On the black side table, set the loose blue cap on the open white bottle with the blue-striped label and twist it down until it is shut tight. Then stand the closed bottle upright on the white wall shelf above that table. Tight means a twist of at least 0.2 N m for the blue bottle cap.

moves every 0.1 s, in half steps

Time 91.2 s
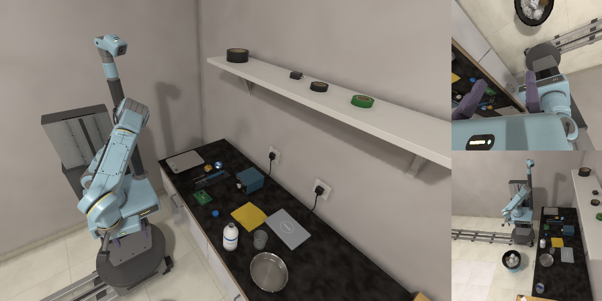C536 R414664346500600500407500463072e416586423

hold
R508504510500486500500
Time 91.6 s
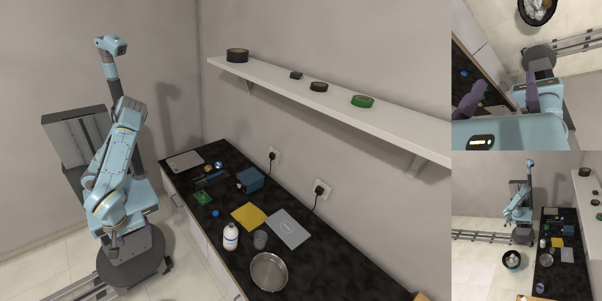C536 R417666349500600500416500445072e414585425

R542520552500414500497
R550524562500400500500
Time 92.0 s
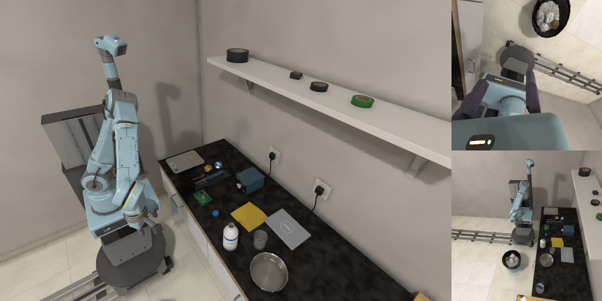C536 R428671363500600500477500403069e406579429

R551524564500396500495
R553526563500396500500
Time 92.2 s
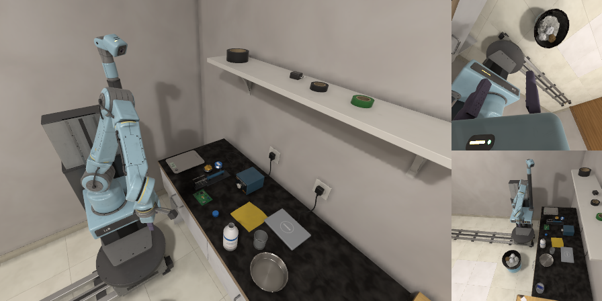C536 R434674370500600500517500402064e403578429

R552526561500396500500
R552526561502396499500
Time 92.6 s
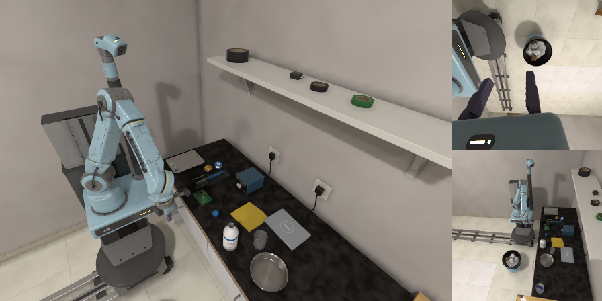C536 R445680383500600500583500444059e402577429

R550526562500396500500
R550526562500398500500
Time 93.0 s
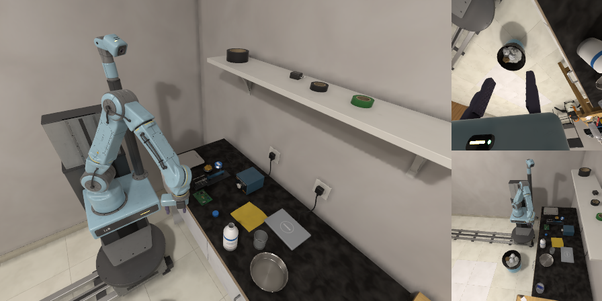C536 R457686397500600500598500521056e406579429

R549528560500398500500
R549530560502398499500
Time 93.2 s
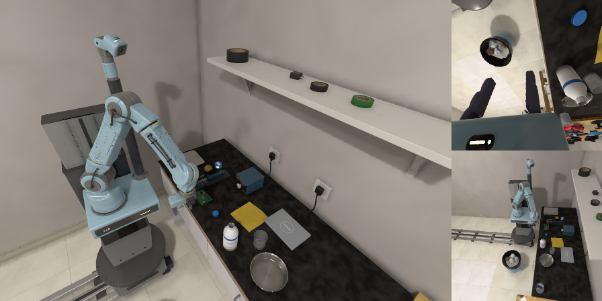C536 R462689403500600500582500557056e409581428

R550530562502396499500e535522501
R549534560500396500500
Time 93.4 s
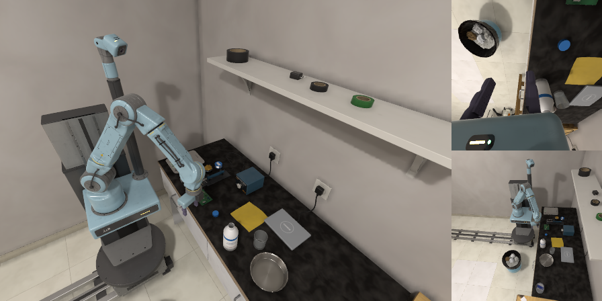C536 R466691408500600500562500578056e412583428

R549536560499394498500
R548540556501396497500
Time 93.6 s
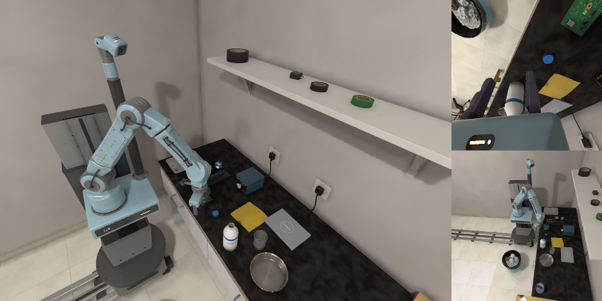C536 R473696416500600500517500599056e417586428

R545544555500396500500
R543548550500398500500
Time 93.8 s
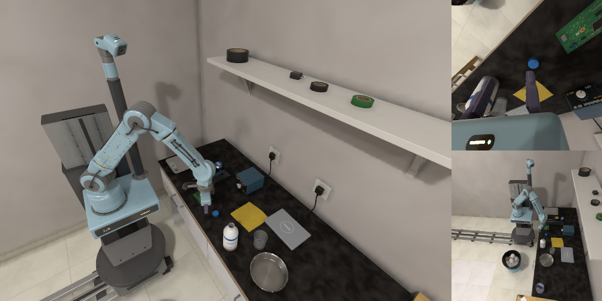C536 R478701422499600500478500597056e422590427

R537552544502404499500
R526550533501424497500
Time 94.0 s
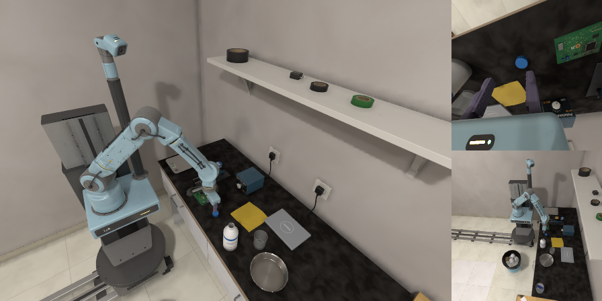C536 R481706426499600500451500587056e427595425

R516546519499454498500
R507534508500478500500
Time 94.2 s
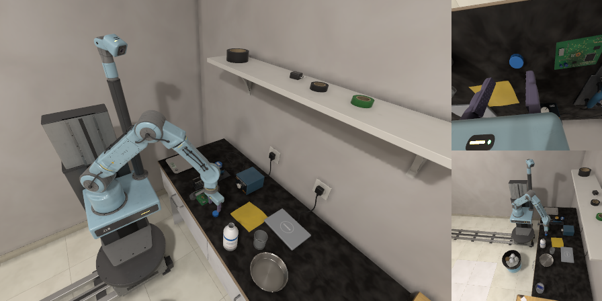C536 R484712429500600500434500575056e430598424

R503520501
R500506500
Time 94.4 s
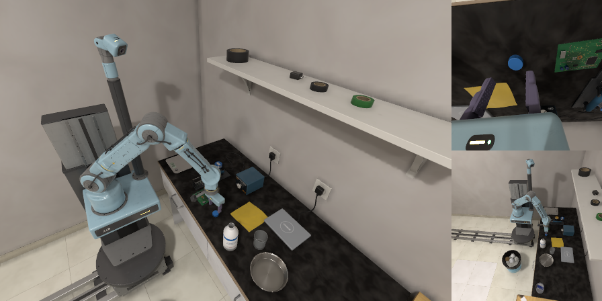C536 R484713429500600500433500574056e432600424

R500502500
hold
hold
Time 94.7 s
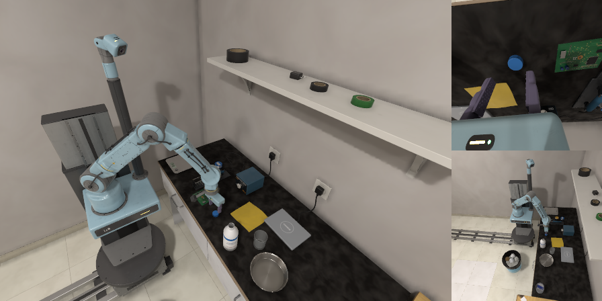C536 R484714429500600500433500574056e432600424

R500502500500500500497
R502514499
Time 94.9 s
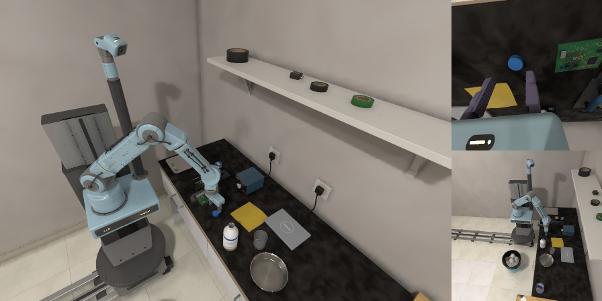C536 R484714429500600500433500574056e432600424

R506530500500500500494
R508542499
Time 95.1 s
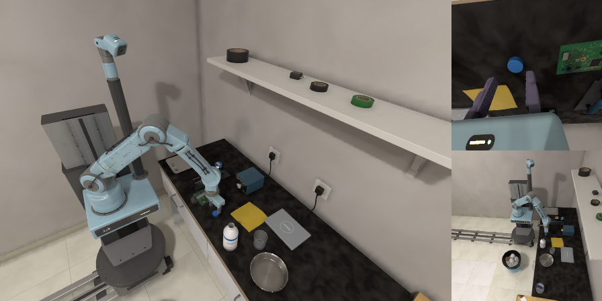C536 R484716429500600500433500574051e434603424

R508546499
R507540497
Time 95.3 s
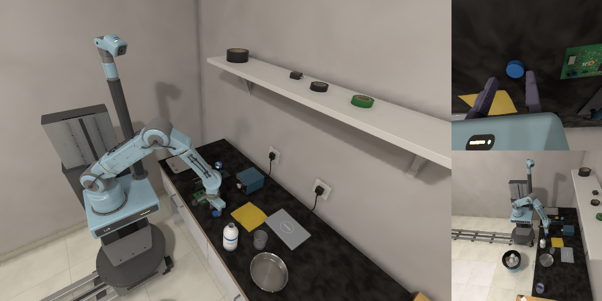C536 R485722429500600500433500574050e437606424

R505534496500500500497
R503524497
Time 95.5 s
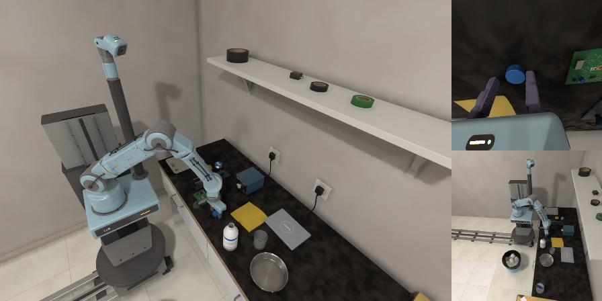C536 R486726428499600500433499574047e439609424

R503516497
hold
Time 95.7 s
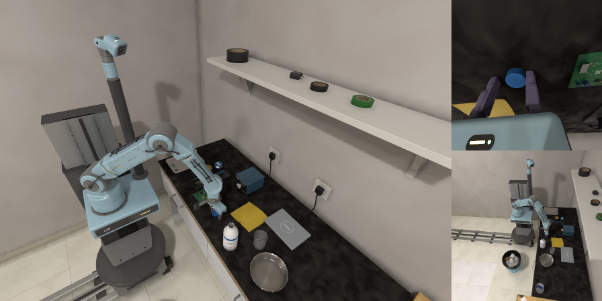C536 R486728428500600500433499574047e440610423

hold
R500500500499500498460
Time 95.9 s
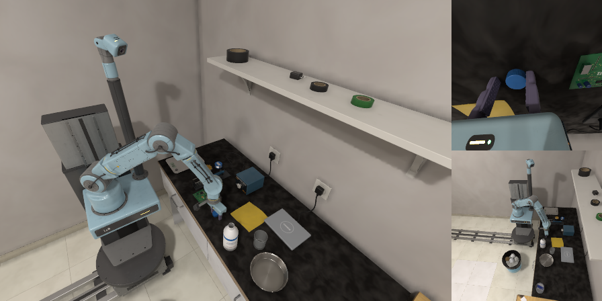C536 R486728428500600500433500574047e440610423

R500500500499500498460
R500500500500500500460
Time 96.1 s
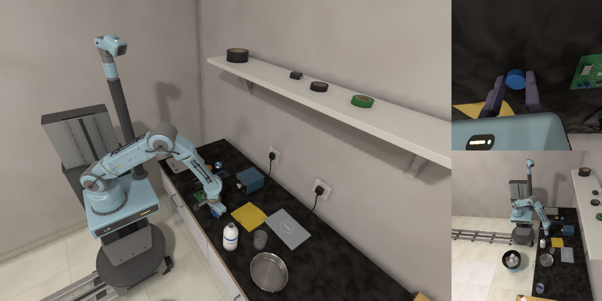C536 R486728428500600500433500574032e440610424

hold
hold
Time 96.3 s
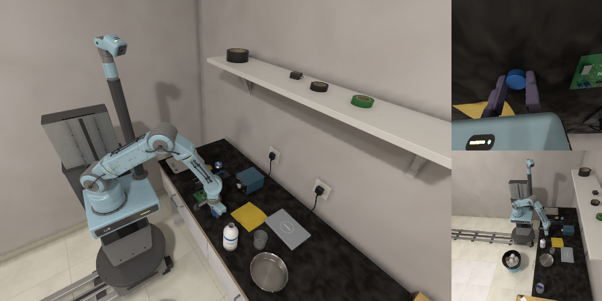C536 R486728428500600500433500574031e440610424

hold
R501476497500496500500
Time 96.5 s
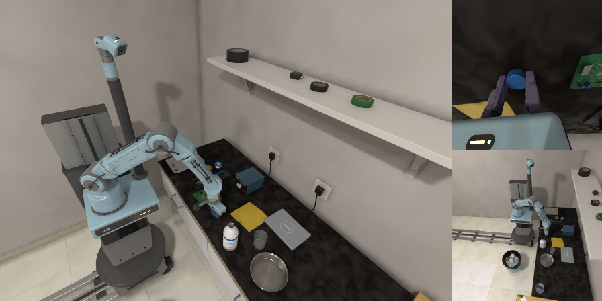C536 R486728428500600500433500574031e440610423

R502448495500486500500
R501424491500454500500
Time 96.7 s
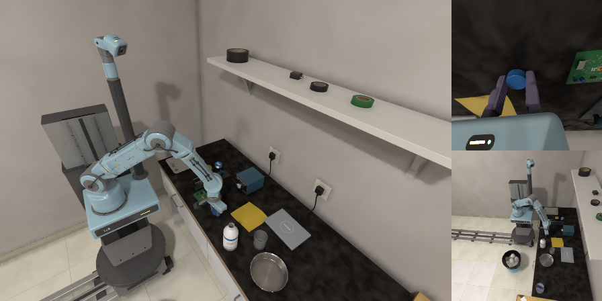C536 R486722427500600500430500571031e437607422

R502410488498422501500
R505402481496408501500e453454469
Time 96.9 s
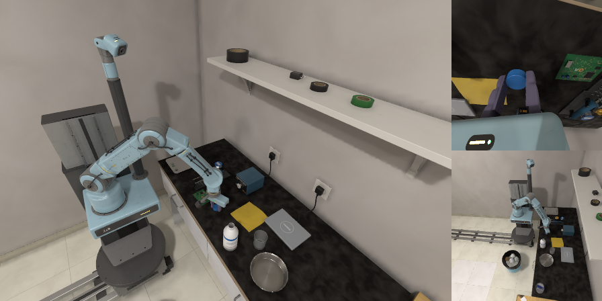C536 R487712426500600499412501547031e432601419

R508406476496408501500e457460472
R509412464494408502500
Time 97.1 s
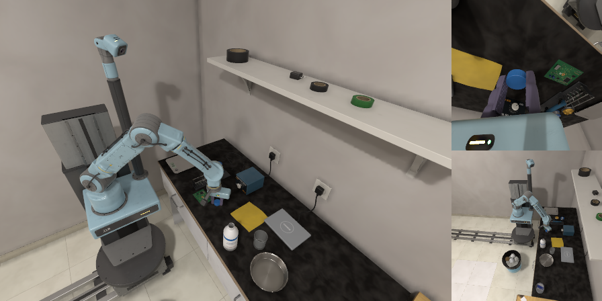C536 R487705424500600498403501523031e427597416

R511418453492410501500
R517432440490410497500
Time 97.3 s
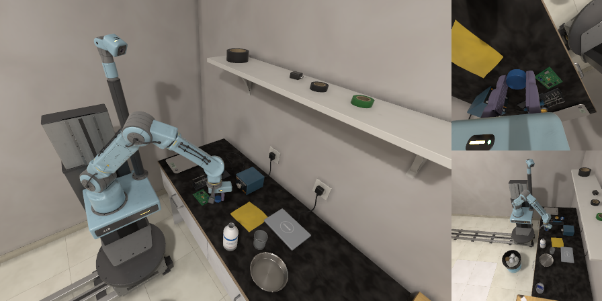C536 R489693418501600494402500479031e423594412

R523446427491412495500
R526464419491412493500
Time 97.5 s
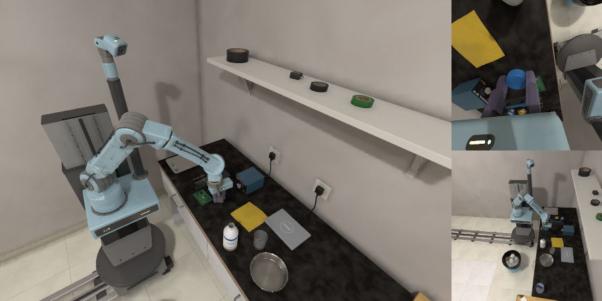C536 R491686410506600492415501448031e420592407

R526480414490410491500
R528490412491412488500
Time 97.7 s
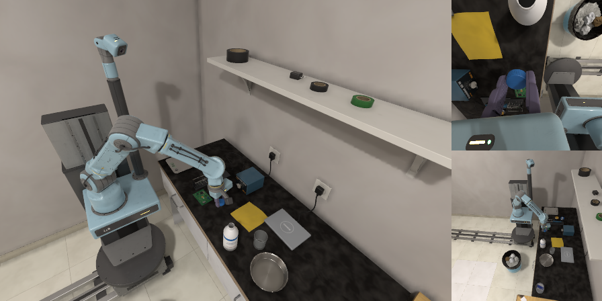C536 R494684401512599491437500422031e418593400

R527500416492420486500
R522506429495430487500e481530419
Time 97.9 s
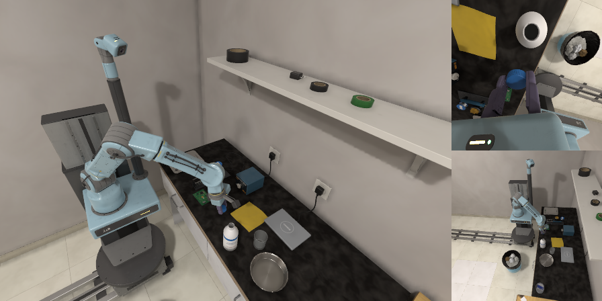C536 R497684392519598493465500406031e416595392

R515506451498452490500e482540410
R510504466500474494500e483546414
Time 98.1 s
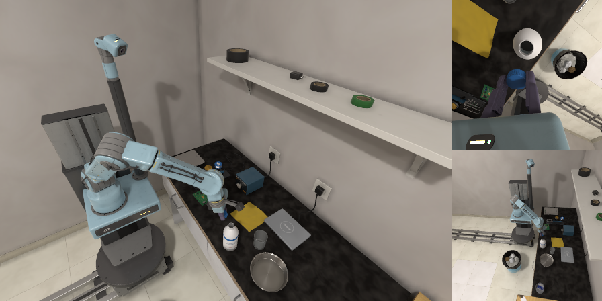C536 R499684387523597495481500402031e414599382

R507504474e490542435
R508504476e496534457
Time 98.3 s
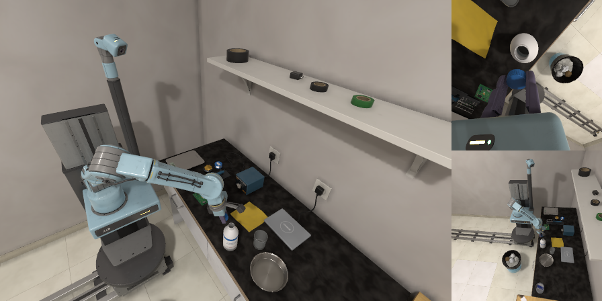C536 R499684384525597497488500401031e412604374

R506502483500500500500e498522473
R503502490e499512486
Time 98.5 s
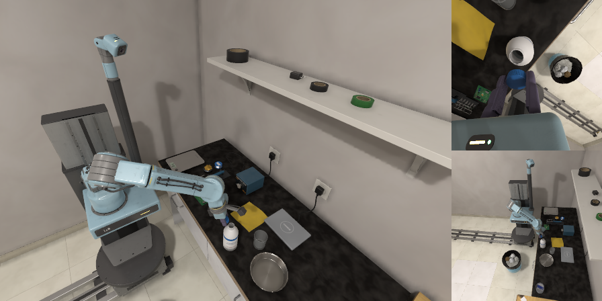C536 R500685381525597497488500401031e412607371

Re499508492
R501500497
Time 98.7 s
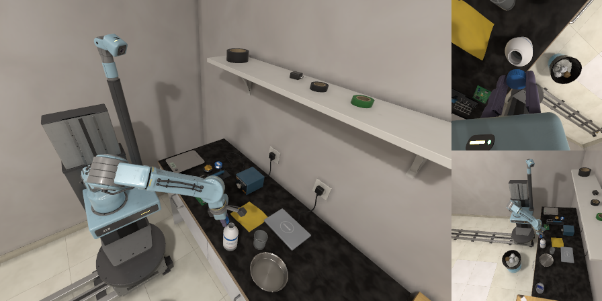C536 R500685380525597497489500401031e412608370

hold
R500500500
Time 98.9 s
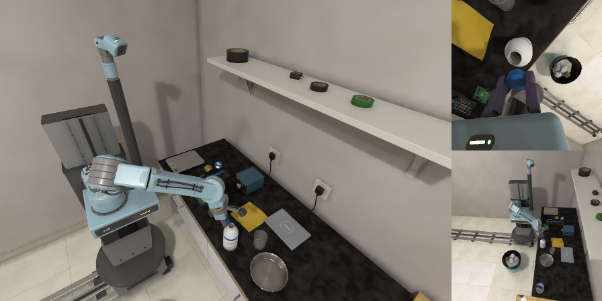C536 R501685380525597497488500401031e412608370

hold
hold
R512508502500504500500
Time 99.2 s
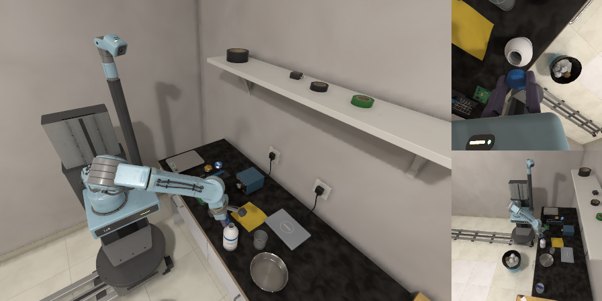C536 R501685380525597497488500401031e412608370

R523518504500508500500
R524526501500506500500
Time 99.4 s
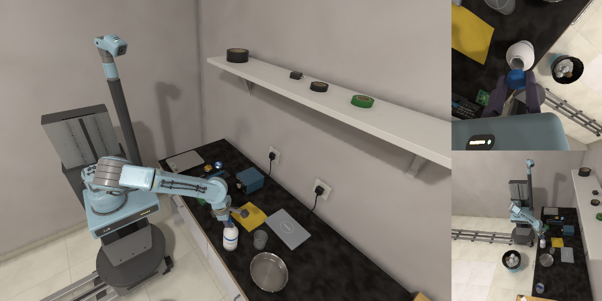C536 R503687381525597496485500401031e415610371

R519526499
R513518499501504502500
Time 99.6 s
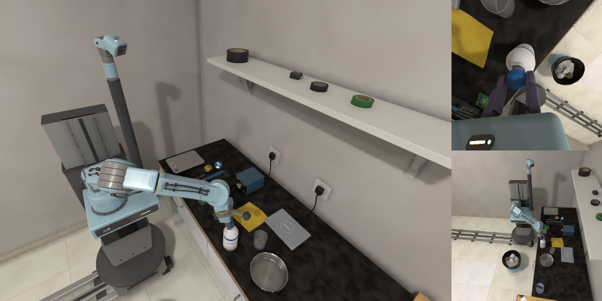C536 R505690380525597496484500401031e417612371

R510512498500506506500
R506506498503514514500
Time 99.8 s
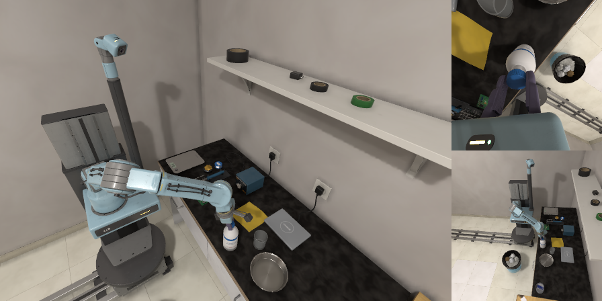C536 R506691380522598496481500402031e419613372

R502504499506522521500
R498504501505524524500
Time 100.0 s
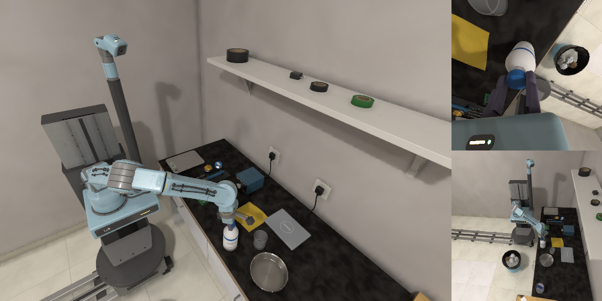C536 R506692380513599497472500404031e422615374

R496506501507522523500
R497508503505518519500
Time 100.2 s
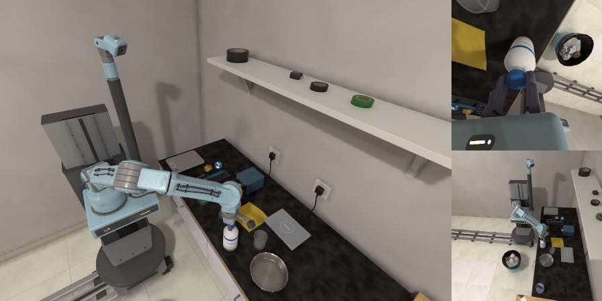C536 R506692380506600498466500406031e426617376

R497508503505512513500
R496510501502506506500
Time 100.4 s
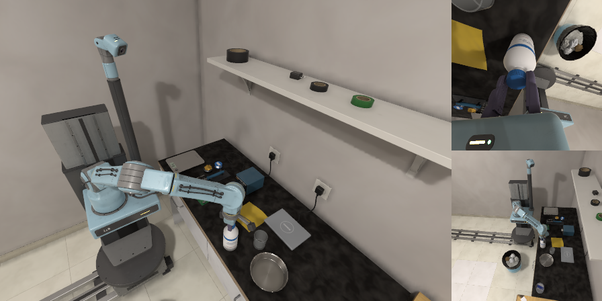C536 R506693380500600500460500408031e428619377

R497508499
R500504500
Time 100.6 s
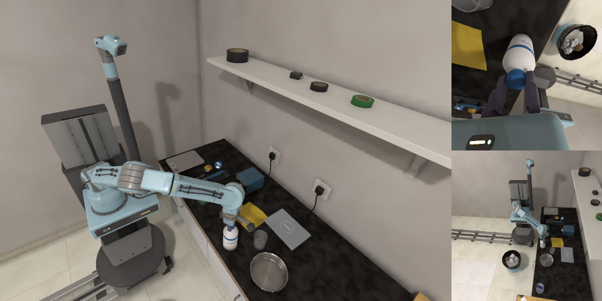C536 R506694380500600500460500408031e428619377

hold
hold
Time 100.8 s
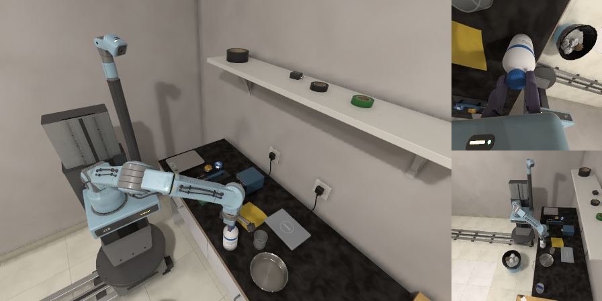C536 R506694380500600500460500408031e428619377

R496508501500528500500
R493512503501558502500
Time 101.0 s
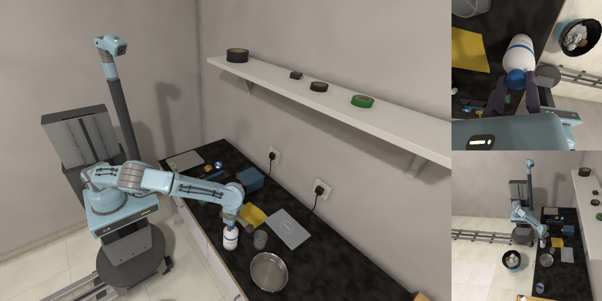C536 R505694381500600500453500412031e428619377

R491514506501584502500e504476531
R491514510501600502500e511458560
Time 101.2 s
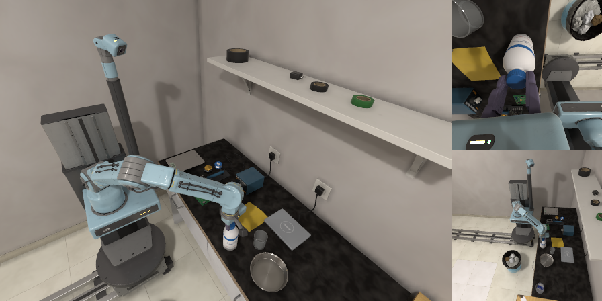C536 R504694381500600500422500437031e428616380

R492514512498606501500e514460568
R494514513498608501500e510474552
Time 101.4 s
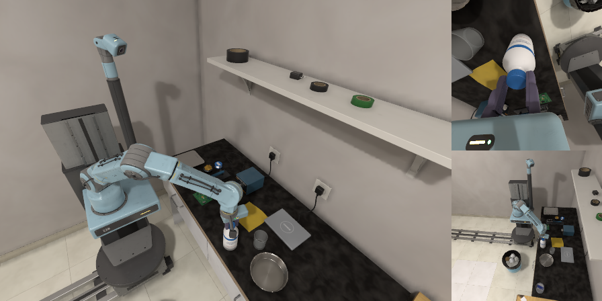C536 R503694383500600500404500474031e429611388

R497514514501604502500e510488537
R501514513501604502500e511494532
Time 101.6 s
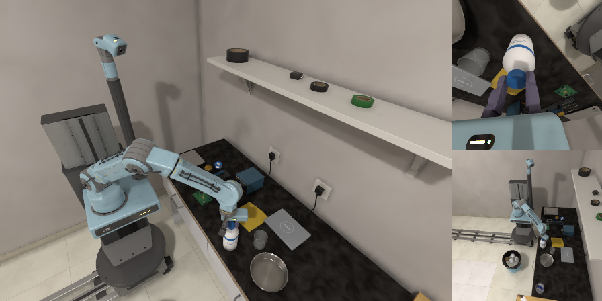C536 R503694384500600500401500513031e430609392

R503516514499608503500
R505516513499608503500
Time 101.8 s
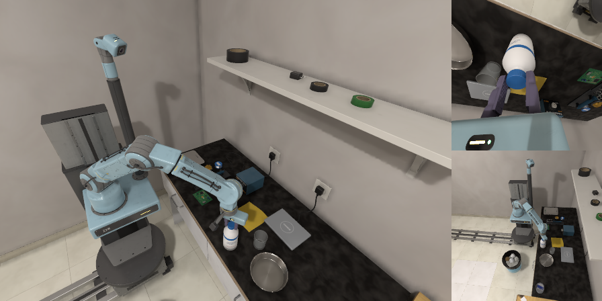C536 R503694386500600500414500551031e431608396

R507516512501610502500
R511518511501612502500
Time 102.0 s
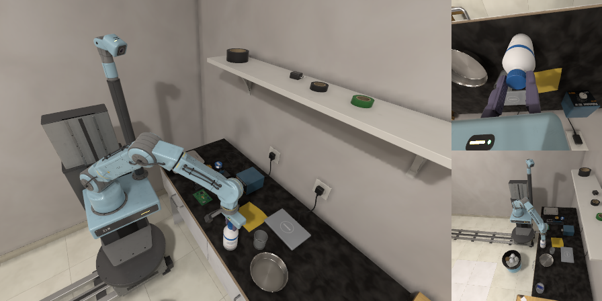C536 R504694387501600500434500575031e432608400

R512518508501608502500
R513518506501610502500
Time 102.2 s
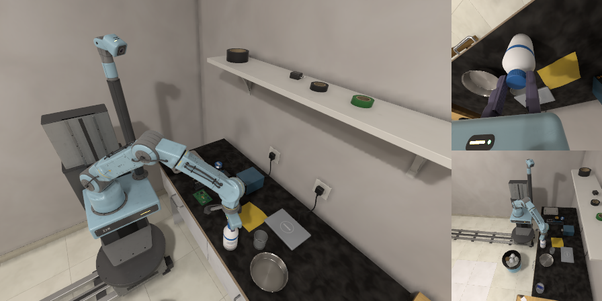C536 R505694388501600500470501595031e434608403

R513518501501612502500
R514520499501610502500
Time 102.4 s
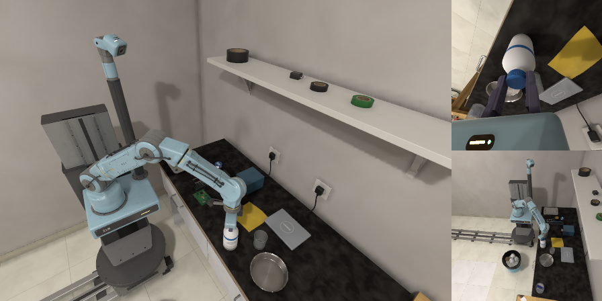C536 R507694388501600499521501598031e436609407

R514520497503610501500
R512520493503610501500
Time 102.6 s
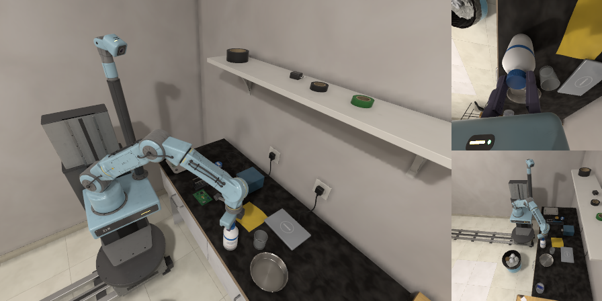C536 R509694387501600499559500580031e438610410

R512520491503612501500
R509522490503610501500
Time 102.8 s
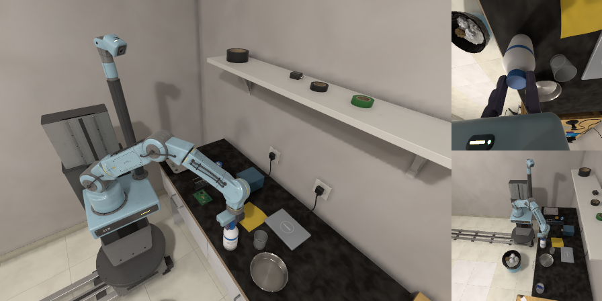C536 R510694386500600499587500550031e439612413

R506522489503612501500
R504522488503612501500
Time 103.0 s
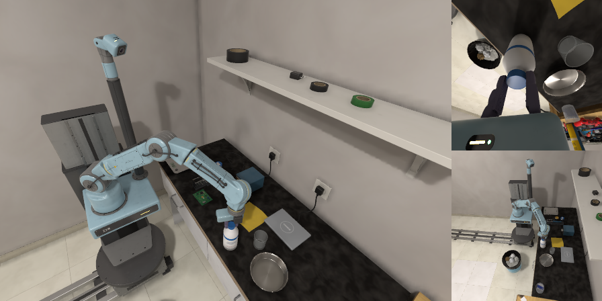C536 R511694385500600499600500509031e441614415

R501522487503610501500
R497522488502608499500
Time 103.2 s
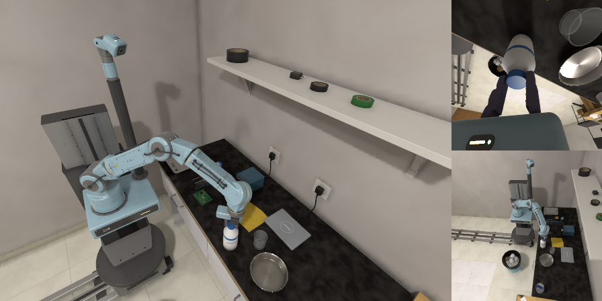C536 R511694383500600499595500469031e443615417

R496522489502610499500
R494522490502610499500
